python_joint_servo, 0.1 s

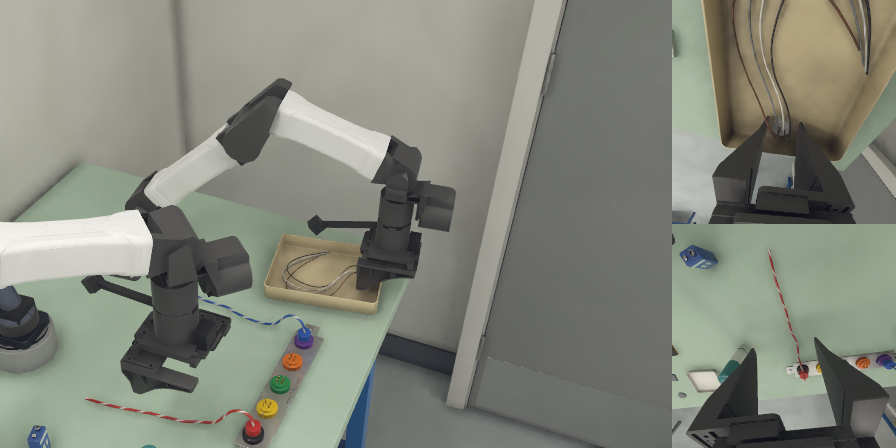R joints 43 16 87 79 88 45, 261 -64 121, -4 1 -100, 4 100 0, 75. L joints -3 47 62 72 89 0, 478 317 21, 0 -1 -100, -5 100 -1, 38. Camera 654 -707 955, -17 77 -62, 96 26 5
right.servo_j([0.749, 0.275, 1.518, 1.370, 1.542, 0.790])
right.gripper.move(0.075)
left.servo_j([-0.045, 0.812, 1.081, 1.250, 1.559, 0.008])
left.gripper.move(0.038)

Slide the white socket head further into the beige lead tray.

left.servo_j([-0.046, 0.811, 1.043, 1.298, 1.559, 0.008])
